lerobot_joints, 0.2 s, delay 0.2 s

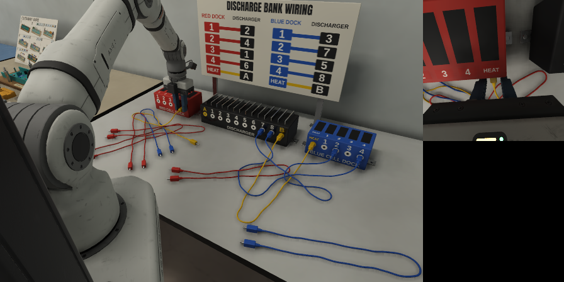R joints 21 64 67 0 50 24, 697 -242 811, 0 0 -100, -71 -70 0, 26. Torso joints 533. Base. Camera -309 -173 1316, 82 -15 -56, -21 -98 -4
{"j1.pos": 20.9, "j2.pos": 63.7, "j3.pos": 66.7, "j4.pos": 0.3, "j5.pos": 49.5, "j6.pos": 24.2, "grip.pos": 24, "t1.pos": 533.0, "forward.pos": 0.0, "left.pos": 0.0, "turn_left.pos": 0.0}

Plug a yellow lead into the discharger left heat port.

{"j1.pos": 20.8, "j2.pos": 62.3, "j3.pos": 68.0, "j4.pos": 0.3, "j5.pos": 49.8, "j6.pos": 24.3, "grip.pos": 24, "t1.pos": 533.0, "forward.pos": -0.2, "left.pos": 0.0, "turn_left.pos": 0.0}
